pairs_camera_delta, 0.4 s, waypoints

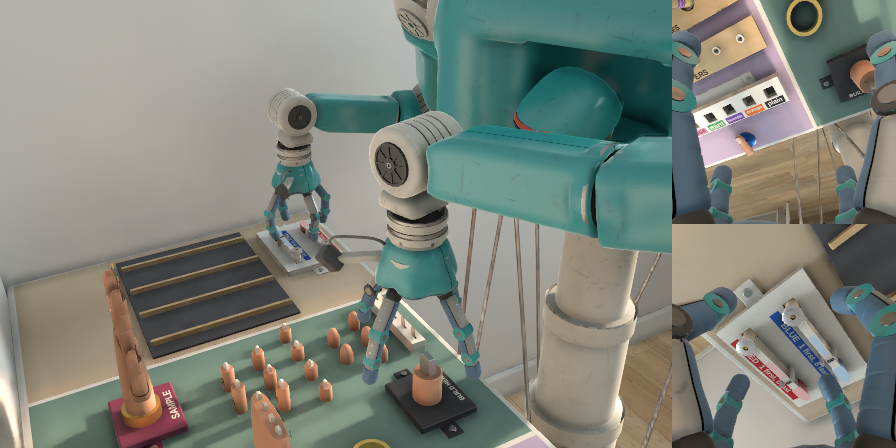R -67 1 1234, 4 88 47, -56 -37 74, 84, tips 0 -49 123, 48 0 124, 0 48 123, -48 0 124. L 85 123 728, 4 88 47, -72 -30 62, 126, tips 0 73 123, 73 0 123, 0 -73 123, -73 0 123. Base. Camera 666, -4 -88 -47

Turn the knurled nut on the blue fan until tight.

R: position x=+12 y=-18 z=-14 rotation rx=-0.6 ry=-15.7 rz=-8.4 grip=+1 thumb thumb_x=+0 thumb_y=-1 thumb_z=+0 index index_x=+1 index_y=+0 index_z=-1 middle middle_x=+0 middle_y=+0 middle_z=+0 ring ring_x=+0 ring_y=+0 ring_z=+0 | L: position x=+0 y=+0 z=+0 | base forward=+0 left=+0 turn_left=+0.0
